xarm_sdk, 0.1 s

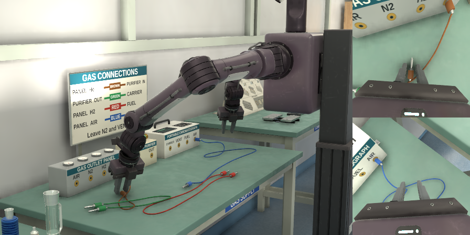R 467 -318 838, 29 -31 -91, -72 -69 0, 31. L 505 437 761, 39 -17 -91, -41 -91 0, 24. Base. Camera -529 1766 1307, 51 -84 -17, -85 -52 0
right.set_servo_cartesian([467.3, -318.3, 838.1, 179.8, -25.0, -46.3])
right.set_gripper_position(243)
left.set_servo_cartesian([505.5, 437.0, 760.7, 180.0, -25.0, -24.0])
left.set_gripper_position(187)
base.move(0.0, 0.0, 0.0)

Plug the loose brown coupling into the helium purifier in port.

right.set_servo_cartesian([466.7, -318.2, 838.5, 179.8, -25.0, -46.3])
left.set_servo_cartesian([494.3, 442.0, 757.2, 180.1, -25.1, -24.0])
